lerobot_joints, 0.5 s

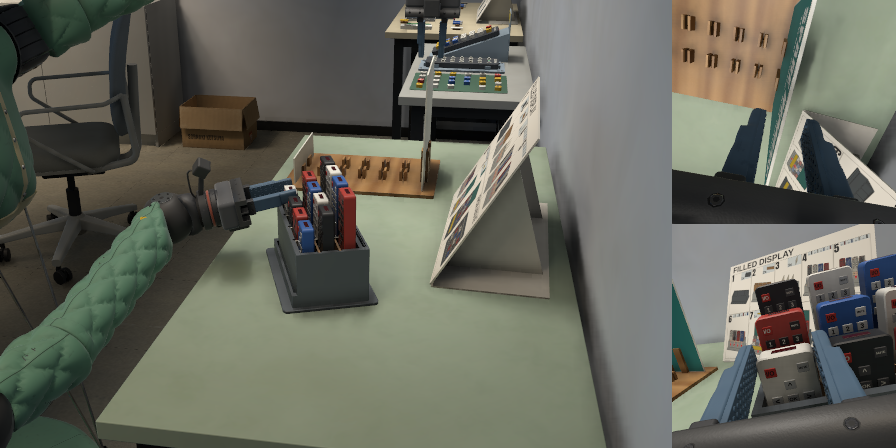R joints 46 41 -72 131 -39 -62 -97, 694 -19 128, 94 31 17, 31 -95 0, 45. L joints 118 44 -118 73 -69 88 -69, 925 420 286, 0 0 -100, 100 -6 0, 30. Torso joints 568. Base. Camera 937 -1290 617, -11 91 -39, 99 12 0
{"right_j1.pos": 46.0, "right_j2.pos": 40.7, "right_j3.pos": -72.2, "right_j4.pos": 130.8, "right_j5.pos": -39.2, "right_j6.pos": -62.2, "right_j7.pos": -96.7, "right_grip.pos": 41, "left_j1.pos": 118.4, "left_j2.pos": 43.5, "left_j3.pos": -118.3, "left_j4.pos": 72.8, "left_j5.pos": -68.5, "left_j6.pos": 88.2, "left_j7.pos": -69.3, "left_grip.pos": 27, "t1.pos": 568.3, "forward.pos": 0.0, "left.pos": 0.0, "turn_left.pos": 0.0}

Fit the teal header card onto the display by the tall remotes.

{"right_j1.pos": 47.9, "right_j2.pos": 40.6, "right_j3.pos": -71.2, "right_j4.pos": 132.3, "right_j5.pos": -35.9, "right_j6.pos": -63.4, "right_j7.pos": -98.8, "right_grip.pos": 41, "left_j1.pos": 115.4, "left_j2.pos": 44.2, "left_j3.pos": -119.3, "left_j4.pos": 74.9, "left_j5.pos": -70.1, "left_j6.pos": 84.2, "left_j7.pos": -67.8, "left_grip.pos": 27, "t1.pos": 567.8, "forward.pos": 0.0, "left.pos": 0.0, "turn_left.pos": 0.0}
